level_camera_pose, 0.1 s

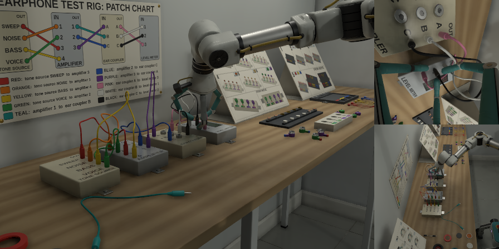R 28 284 1087, -7 90 43, -12 -44 89, 31, tips 0 -28 172, 15 11 168, -16 10 167. Base. Camera 318, 0 25 97, 100 0 0
R507571522493590543488456589031t500500500i500500500m500500500 B500500500

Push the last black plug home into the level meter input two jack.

R507570521495592538487462592027t500506498i500499500m500499500
